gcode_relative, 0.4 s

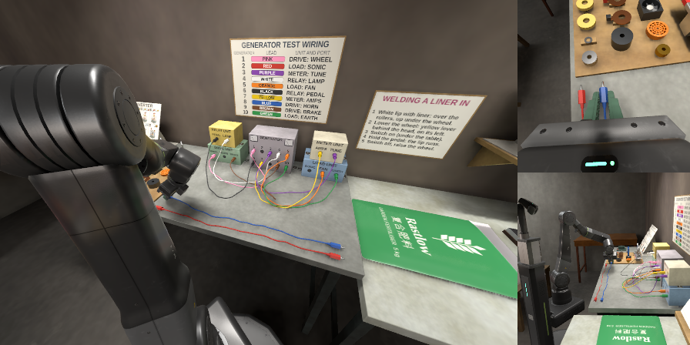R 518 -142 38, 55 28 -79, 45 -89 0, 15. Base. Head -42 34. Camera -104 -60 500, 61 -55 -57, -67 -74 0

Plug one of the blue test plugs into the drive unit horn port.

G91 G1 X15.6 Y-51.9 Z26.3 A-0.1 B-0.2 C-15.0 S0.0
